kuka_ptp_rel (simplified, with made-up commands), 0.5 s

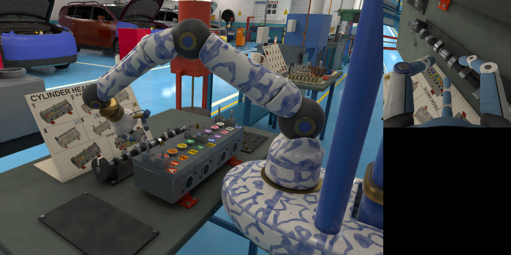R joints -25 51 -4 77 -37 75 -50, 578 46 105, 0 -68 -73, 1 73 -68, 54, tips 0 -35 147, 30 18 147, -30 18 147. Torso joints 511. Base. Camera -86 712 507, 52 -77 -37, -82 -57 2

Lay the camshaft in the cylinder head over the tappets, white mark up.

PTP_REL {A1 -0.31, A2 1.01, A3 -0.14, A4 -0.44, A5 -0.37, A6 0.12, A7 0.19}
GRIP(54.1)
